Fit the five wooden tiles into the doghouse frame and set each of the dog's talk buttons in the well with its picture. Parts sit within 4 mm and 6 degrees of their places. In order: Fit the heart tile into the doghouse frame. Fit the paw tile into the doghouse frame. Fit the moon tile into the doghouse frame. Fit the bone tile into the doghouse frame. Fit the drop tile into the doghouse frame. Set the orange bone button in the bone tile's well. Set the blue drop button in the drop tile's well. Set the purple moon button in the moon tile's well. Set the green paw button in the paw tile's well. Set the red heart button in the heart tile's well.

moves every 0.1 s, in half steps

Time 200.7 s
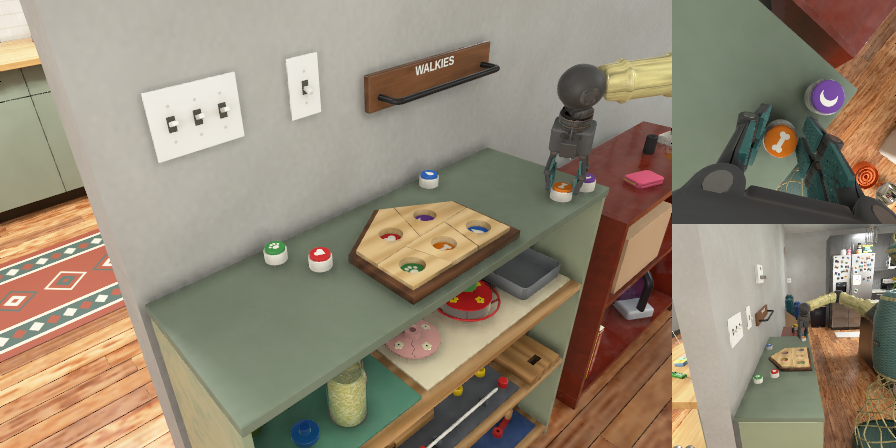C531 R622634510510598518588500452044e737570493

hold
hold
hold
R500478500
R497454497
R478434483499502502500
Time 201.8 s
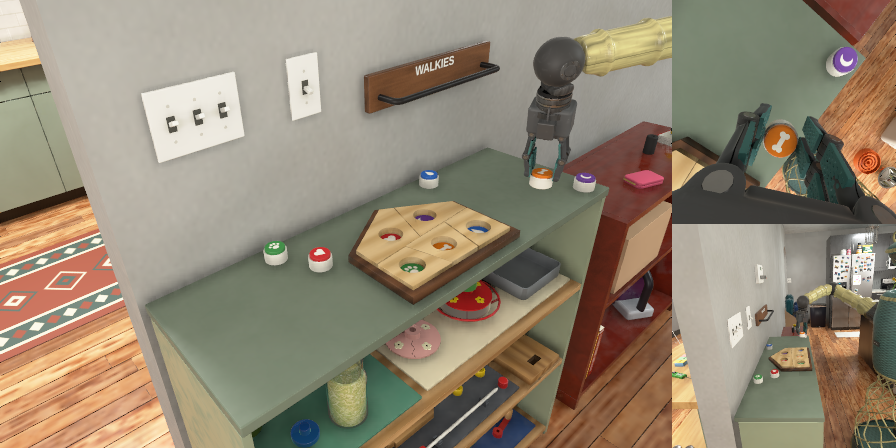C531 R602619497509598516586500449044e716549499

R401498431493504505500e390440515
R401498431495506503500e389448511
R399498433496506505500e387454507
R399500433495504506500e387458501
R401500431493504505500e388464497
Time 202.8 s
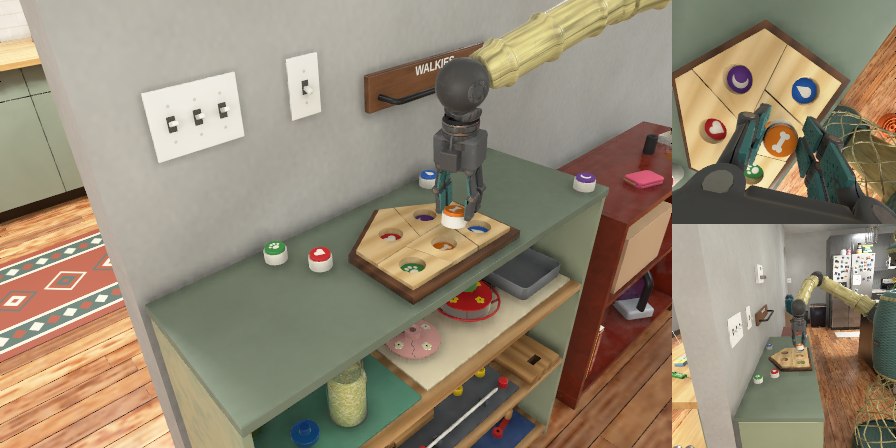C531 R551620462505600507581500442044e656528498

R476526484
R493524496
R500514500499500502500
hold
hold
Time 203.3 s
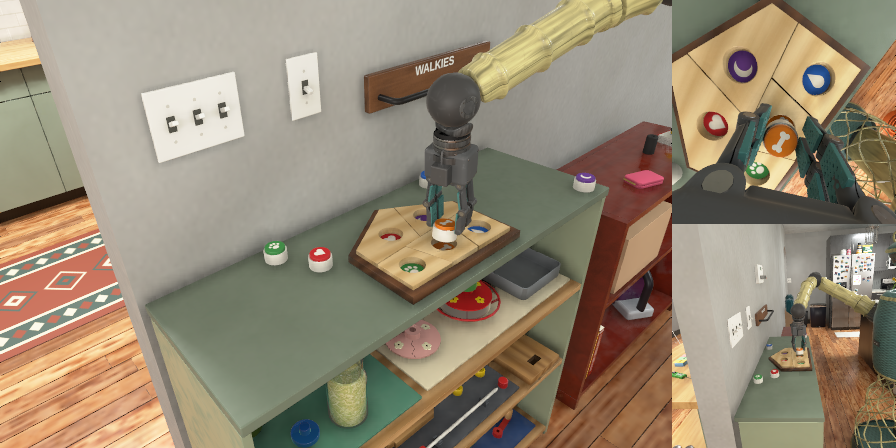C531 R548625460504600506581500442044e652529498

hold
R500508500
R500518500500502500500
R499520499
R499514499
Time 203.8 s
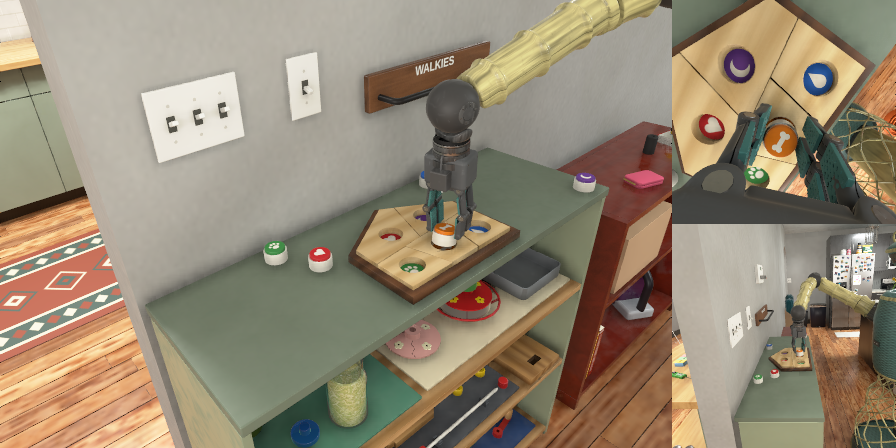C531 R548627460504600505581500441044e651530499

R502508501
R503506503503500500500
R500506500505500497500e489500498
R497506497508500494500
R495506496511500491500
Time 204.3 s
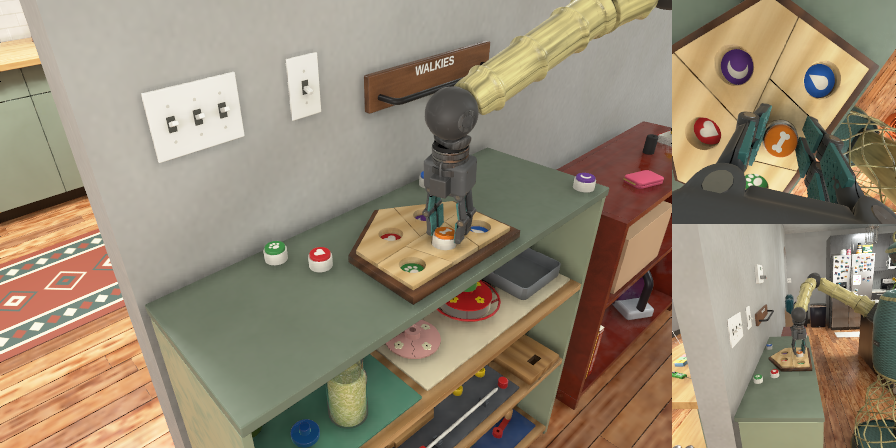C531 R548630460506599509581500441044e648530498

R497504495514500491500
R497504495511500494500
R498504496507500495500
R500504497
hold
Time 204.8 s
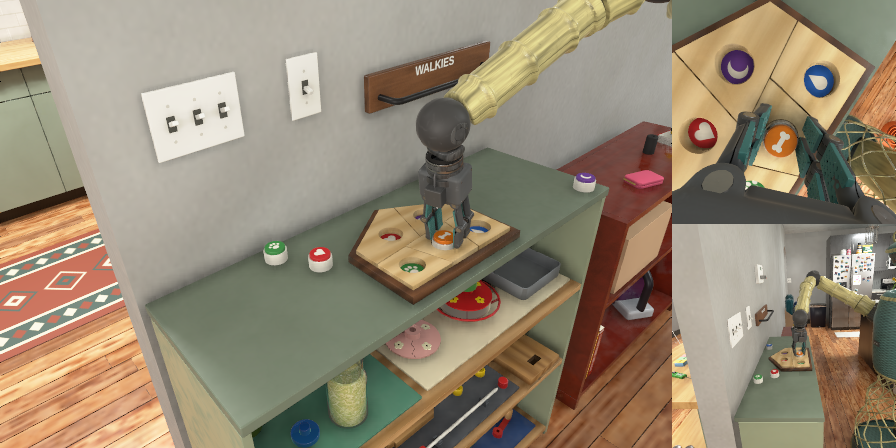C531 R547631460512598517581500441044e641526495

hold
R500500500
hold
R500500500500500500515
hold
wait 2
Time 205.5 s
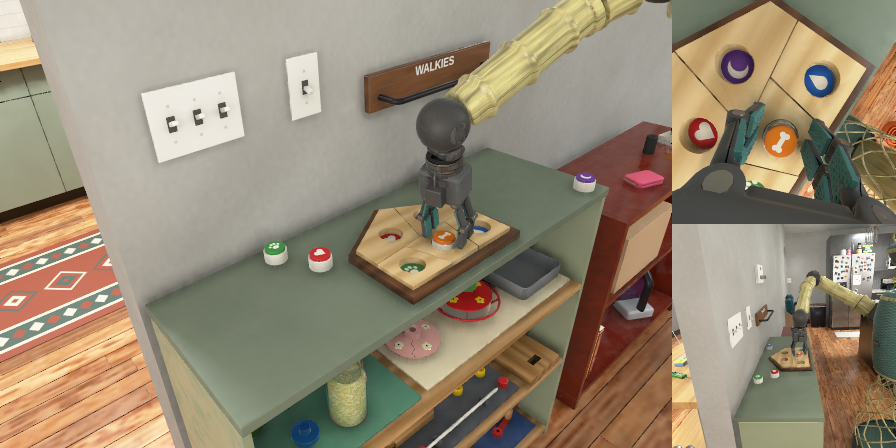C531 R547631460512598517581501441059e641526495

R498490499
R498470499e510492498
R504450511503492497500e521484497
R509436535507478495500e532478494
R514446560514462493500e540482498
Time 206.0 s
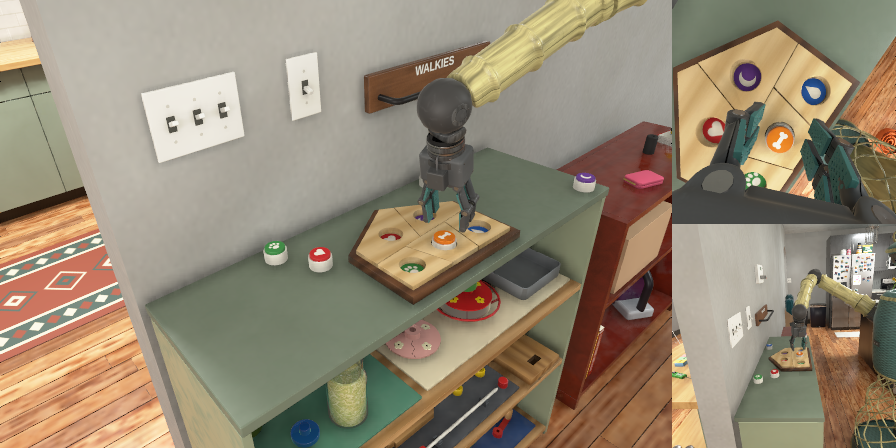C531 R548621463512597520585500447059e645523494

R518474582518448492500e543496506
R520496595521440492500e549504511
R521504601524438494500e558510513
R520504598527438497500e569516515
R520504598526438501500e583524517
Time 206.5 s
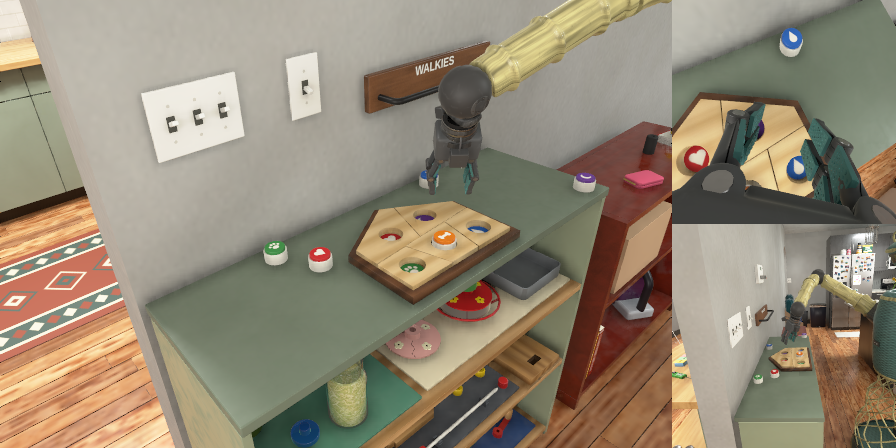C531 R553618486502591540600500493059e661524497

R519504597524438503500e598532519
R520502598524438506500e609544519
R517504592523442510500e616554517
R513506588519446512500e611560513
R503510578516456509500e583554509
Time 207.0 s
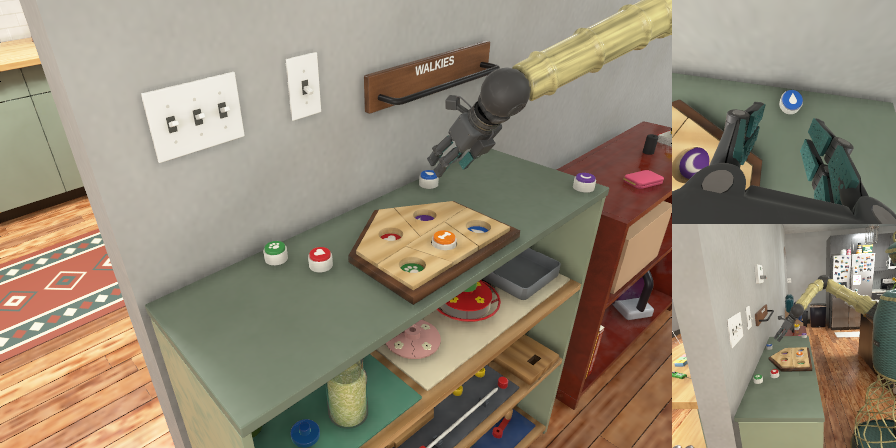C531 R558619512471580552588500548059e689537502

R490512563510472506500e543538509
R483514544506486505500
R482510527
R489506512
R495502503
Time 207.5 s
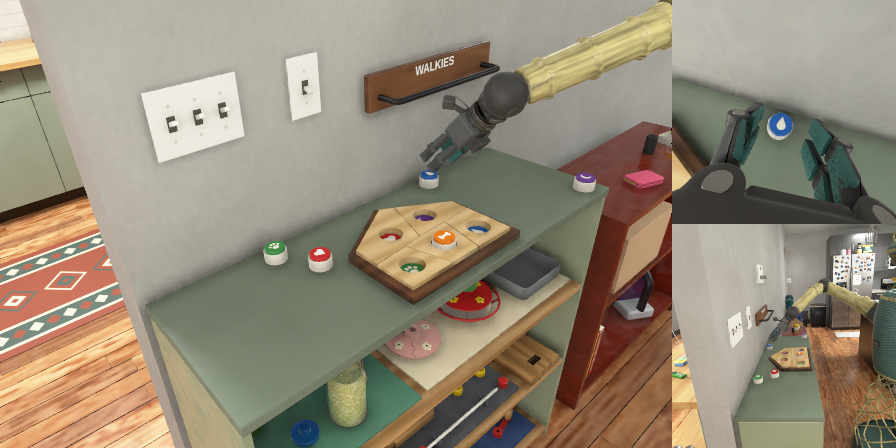C531 R555622526458575551577500563059e693542503

R497500500500500500500
hold
hold
hold
R489506512
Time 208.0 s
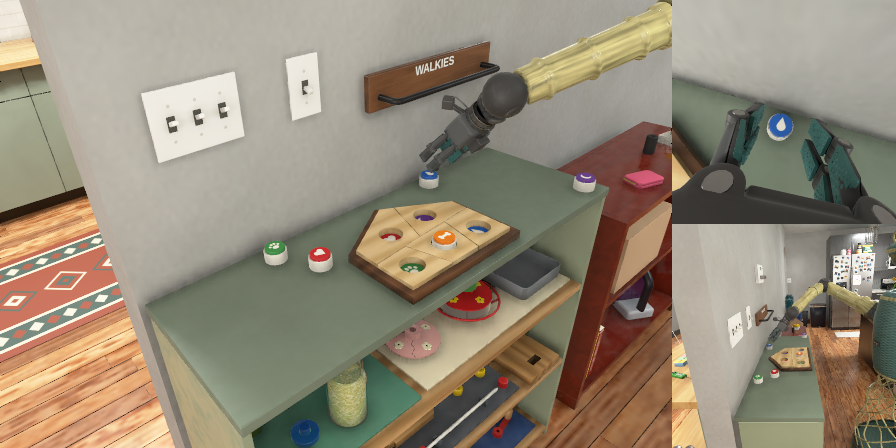C531 R555623526458575551577500563059e693542503

R479516524
R475528529
R479534527
R487532515e484518510
R496530505
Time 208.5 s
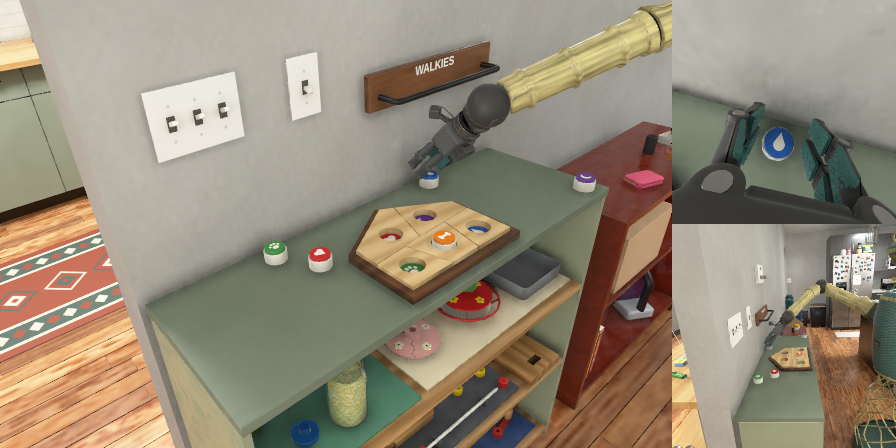C531 R549631533458575551577500563059e686544505

R500520500
R500508497
hold
hold
R500500500500500500481
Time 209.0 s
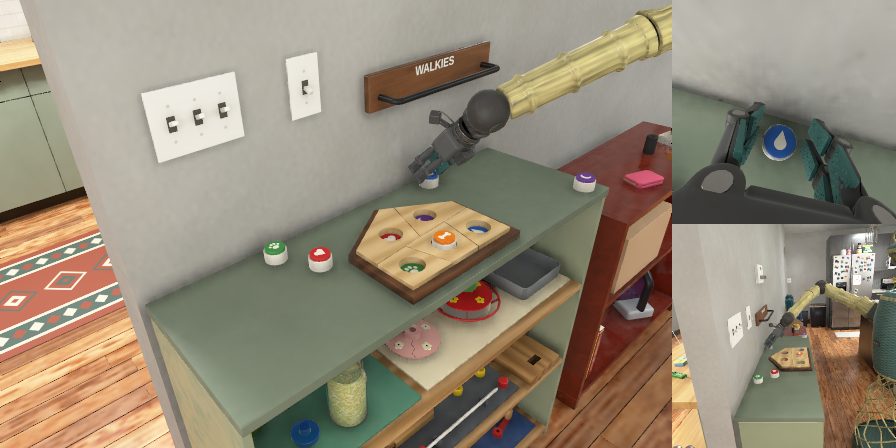C531 R549633532458575551577500563059e685545506

hold
hold
hold
hold
hold
R510484485
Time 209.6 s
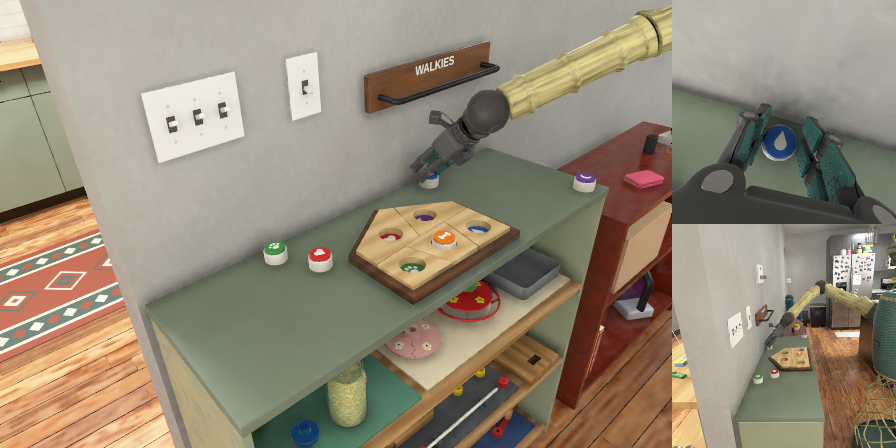C531 R550632532458575551577500563044e685545506

R522470469
R533462441497502497500e536486489
R539462417494502495500e533482487
R532472397491504492500e513474488
R521484385489506491500e488468489
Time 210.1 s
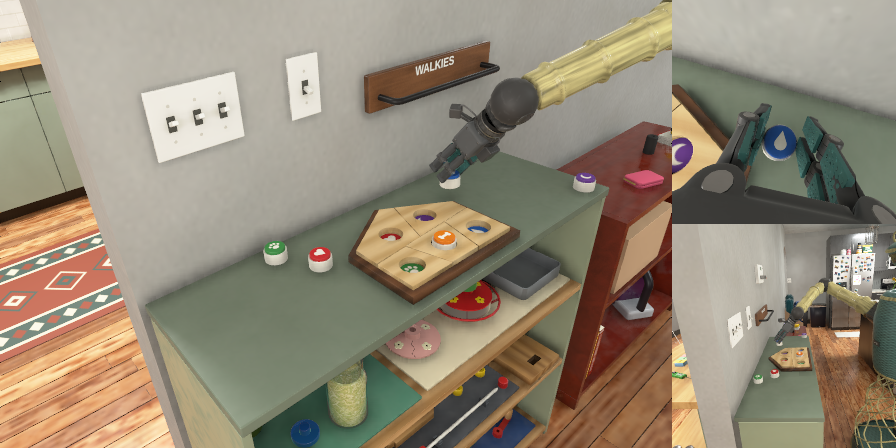C531 R559624512462579548579501561044e693541503

R514490379491504492500e477466490
R514490379493504493500e471466490
R517488384494504495500e471464490
R515490393494502495500e468468491
R511494411
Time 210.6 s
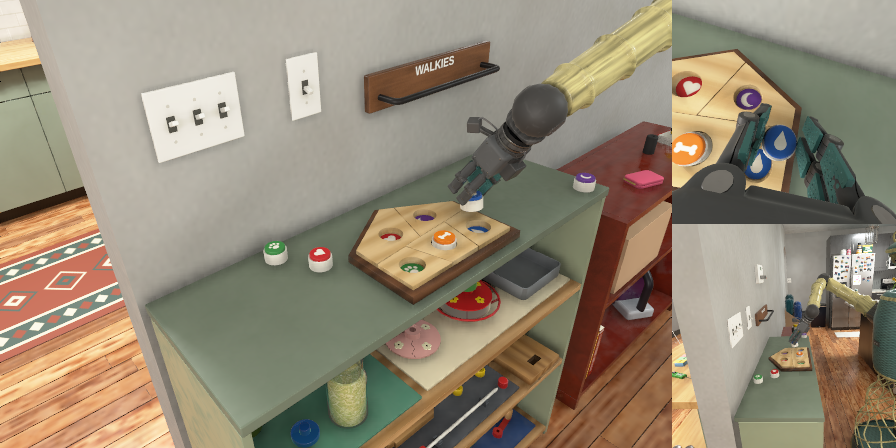C531 R563621481467583545581500559044e686532500

R507498432
R504504456
R501510477
R501510490
hold
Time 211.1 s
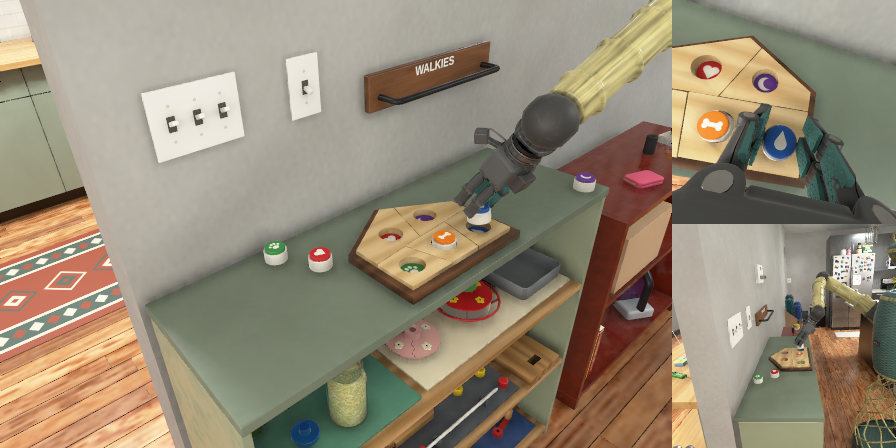C531 R564623473467583545581500559044e681529499

hold
hold
R500508500497500500500
R501516498
R501518498
R498514499e492512506
